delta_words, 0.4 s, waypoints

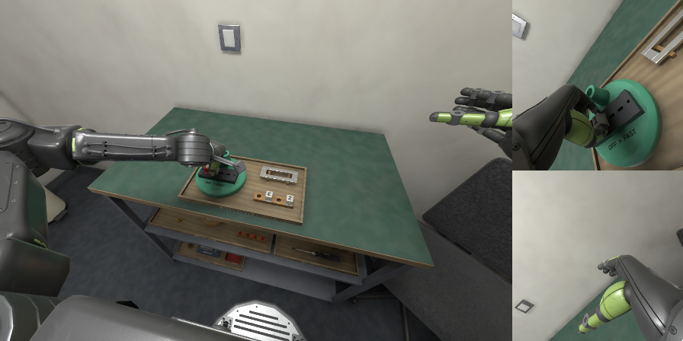R 340 157 297, -57 18 80, 81 -3 58, 96, tips 15 -12 123, 21 106 124, 4 106 125, -13 107 122, -28 104 102. L -135 444 422, -22 97 13, -25 7 -96, 9, tips 15 -29 124, 16 -62 126, 7 -45 63, -10 -43 56, -22 -41 51. Base. Camera 513, 0 73 68, 100 0 0

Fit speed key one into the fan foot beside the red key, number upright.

R right 0 tipaway 0 L left 1 down 2 open 11t500509500i500490499m500500502r500501502l500500501 B500500500
